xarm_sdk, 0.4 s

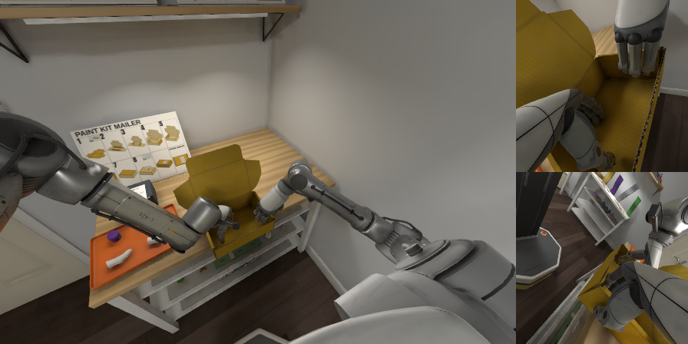R 484 -252 838, 21 2 -98, -17 98 -2, 12, tips 17 40 132, 25 69 134, 7 67 134, -11 66 131. L 506 -85 825, -13 7 -99, -84 52 15, 64, tips 12 -11 134, 25 -91 136, 7 -90 136, -11 -91 131. Base. Camera 127 -37 1458, 67 -32 -68, -43 -90 0
right.set_servo_cartesian([484.0, -251.8, 837.5, -179.0, 12.0, -169.9])
right.set_gripper_position(97)
right.move_thumb(17.0, 39.5, 131.8)
right.move_index(24.5, 68.5, 133.7)
right.move_middle(6.6, 66.7, 134.3)
right.move_ring(-11.2, 66.0, 131.4)
left.set_servo_cartesian([505.5, -85.2, 824.6, 171.4, -0.4, -121.6])
left.set_gripper_position(521)
left.move_thumb(12.1, -10.9, 133.8)
left.move_index(24.6, -91.1, 135.7)
left.move_middle(6.5, -90.0, 135.6)
left.move_ring(-11.1, -91.0, 131.1)
base.move(0.0, 0.0, 0.0)

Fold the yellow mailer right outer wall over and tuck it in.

right.set_servo_cartesian([485.3, -253.5, 838.3, -178.7, 12.1, -169.8])
right.set_gripper_position(0)
right.move_thumb(18.4, 64.1, 122.3)
right.move_index(23.1, 51.7, 129.9)
right.move_middle(6.0, 54.6, 131.5)
right.move_ring(-11.2, 61.0, 131.4)
left.set_servo_cartesian([503.5, -82.1, 813.9, 169.4, -0.1, -121.5])
left.set_gripper_position(556)
left.move_thumb(12.6, -10.9, 133.9)
left.move_index(23.4, -93.7, 135.7)
left.move_middle(7.5, -96.9, 136.6)
left.move_ring(-11.1, -91.1, 131.1)
base.move(-0.2, 0.1, 0.0)
